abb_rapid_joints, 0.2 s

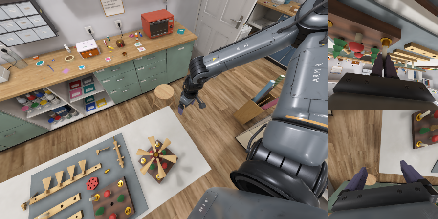R joints -31 128 9 126 -50 11 143, 370 -385 297, 0 0 -100, 0 100 0, 94. L joints -15 77 -74 123 57 -25 50, 260 361 98, 77 -1 -64, 1 100 0, 12. Torso joints 586. Base. Camera 209 -47 863, 37 -35 -86, -69 -72 0
T_ROB_R: MoveAbsJ [-30.7,127.8,9.2,125.6,-49.9,11.4,143.3], vmax, fine, tool0;
T_ROB_R: g_MoveTo 94.0;
T_ROB_L: MoveAbsJ [-15.1,76.5,-74.1,122.6,57.1,-24.8,50.2], vmax, fine, tool0;
T_ROB_L: g_MoveTo 11.6;
Set_torso [585.8];
Set_base [0.0,0.0,0.0];

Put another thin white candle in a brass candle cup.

T_ROB_L: MoveAbsJ [-15.0,75.7,-74.0,121.4,56.7,-24.6,50.5], vmax, fine, tool0;
T_ROB_L: g_MoveTo 0.0;
Set_base [-0.1,-0.1,0.0];
